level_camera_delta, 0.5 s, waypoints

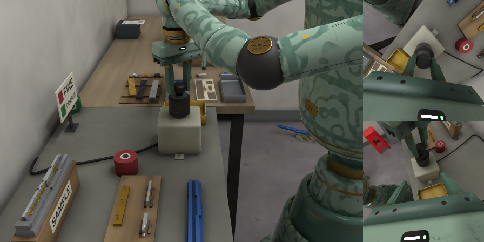R 9 345 932, -11 64 -76, -99 0 15, 84. L -13 361 811, 2 100 0, -86 1 -51, 35. Base. Camera 528, -1 49 87, 100 2 0

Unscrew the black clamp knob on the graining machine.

R500500500 L499499499498370501465 B500500500
